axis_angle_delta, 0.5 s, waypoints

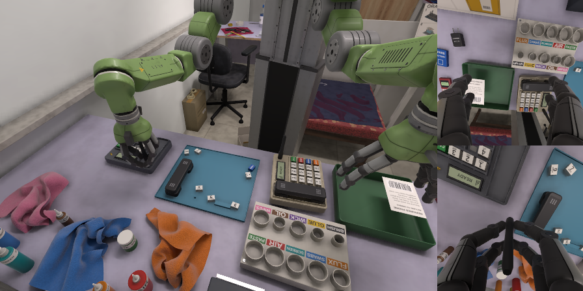R 595 -120 117, 0 0 -100, -69 73 0, 10, tips 18 -13 146, 18 13 146, -18 4 146, -18 -6 145. L 393 430 217, 0 0 -100, 42 -91 0, 126, tips 18 74 147, 18 -74 147, -18 -74 147, -18 74 147. Base. Camera 805 339 579, -57 -47 -68, -61 79 -3

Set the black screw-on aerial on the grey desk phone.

right position: 2.1 -15.1 -1.1; rotation: -0.05 0.05 1.00 7.5; gripper: 0.0; thumb: 0.0 1.6 -0.7; index: 0.0 -2.3 -1.1; middle: 0.0 -2.2 -1.3; ring: 0.0 2.2 -1.2
left position: 0.0 0.0 0.0
base: 0.0 0.0 0.0
